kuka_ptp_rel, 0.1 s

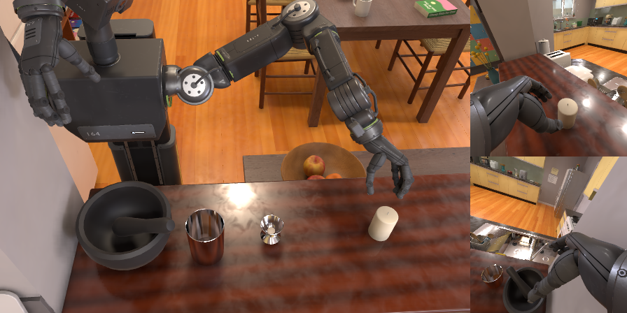R joints 163 7 -109 71 127 -81 84, 416 63 1487, 12 37 -92, 96 -28 1, 81, tips 13 -10 103, 18 89 104, 3 90 105, -11 90 102, -24 88 86. L joints 39 121 -39 107 77 -52 102, 416 603 1215, 56 -11 -82, -19 -98 0, 45, tips 12 -11 105, 18 -67 105, 3 -69 106, -11 -66 103, -23 -70 93. Torso joints 771. Camera 895 268 1872, -67 4 -74, 5 100 0

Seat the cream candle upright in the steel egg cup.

L: PTP_REL {A1 -0.04, A2 -0.05, A3 0.14, A4 -0.09, A5 0.05, A6 -0.09, A7 -0.08}
L: GRIP(48.5)
L: SET_thumb({thumb_x 0.0, thumb_y 5.3, thumb_z 0.2})
L: SET_index({index_x -0.3, index_y -5.5, index_z 0.2})
L: SET_middle({middle_x 0.0, middle_y -5.3, middle_z 0.3})
L: SET_ring({ring_x 0.4, ring_y -5.3, ring_z -0.2})
L: SET_little({little_x 0.1, little_y -5.2, little_z -0.1})
